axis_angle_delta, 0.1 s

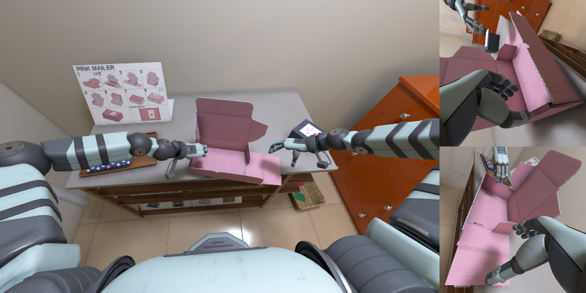R 434 -277 930, -11 23 -97, 64 76 11, 81, tips 13 -11 103, 18 89 104, 3 89 105, -11 90 102. L 485 65 901, 39 4 -92, -13 99 -1, 40, tips 12 -13 104, 18 -65 106, 3 -66 105, -11 -66 102. Base. Head -4 56. Camera 127 -6 1496, 56 -4 -83, -7 -100 0

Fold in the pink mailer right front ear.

right position: 0.9 -0.8 0.1; rotation: 0.34 0.84 -0.41 1.6; thumb: 0.0 0.0 0.0; index: 0.0 0.0 0.0; middle: 0.0 0.1 0.0; ring: 0.0 -0.1 0.0
left position: -0.2 -1.0 0.3; rotation: -0.10 0.59 0.80 10.0; gripper: 3.9; thumb: 0.0 0.0 0.0; index: 0.0 0.1 0.0; middle: 0.0 0.1 0.0; ring: 0.0 -0.1 0.0
